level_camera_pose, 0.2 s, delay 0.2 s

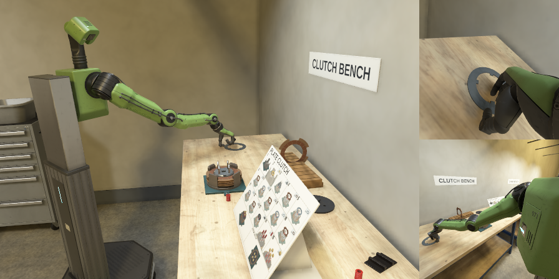R 77 634 1747, 0 100 1, 93 -1 37, 17, tips 17 24 106, 17 70 107, 7 44 75, -10 40 66. Base. Camera 646, -2 32 95, 100 5 0
R519659687500600501593499537017t500500500i500500500m500500500r500500500 B500500500

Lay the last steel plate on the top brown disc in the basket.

R519662686500600501593499537018i500499500
